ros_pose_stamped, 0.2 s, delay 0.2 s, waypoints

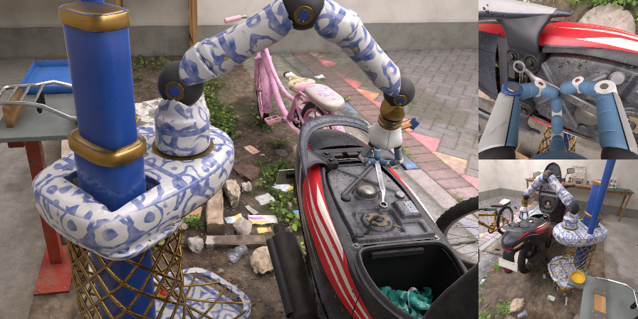R 448 -371 62, 24 17 -96, -79 -53 -30, 8, tips 0 -9 128, 13 4 132, -13 5 131. Base. Camera -697 -799 705, 68 55 -49, 64 -77 3
pose: {position: {x: 0.4478, y: -0.3706, z: 0.0619}, orientation: {x: -0.872, y: 0.466, z: -0.067, w: 0.134}}
gripper: {position: 0.0080}
thumb: {thumb_x: 0.0000, thumb_y: -0.0089, thumb_z: 0.1279}
index: {index_x: 0.0128, index_y: 0.0043, index_z: 0.1319}
middle: {middle_x: -0.0129, middle_y: 0.0046, middle_z: 0.1315}
base: {forward: 0.0000, left: 0.0000, turn_left: 0.000}

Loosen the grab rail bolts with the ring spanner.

pose: {position: {x: 0.4481, y: -0.3709, z: 0.0697}, orientation: {x: -0.872, y: 0.466, z: -0.066, w: 0.134}}
gripper: {position: 0.0000}
thumb: {thumb_x: 0.0000, thumb_y: -0.0125, thumb_z: 0.1310}
index: {index_x: 0.0072, index_y: 0.0042, index_z: 0.1294}
middle: {middle_x: -0.0073, middle_y: 0.0040, middle_z: 0.1295}
base: {forward: -0.0001, left: -0.0002, turn_left: -0.001}
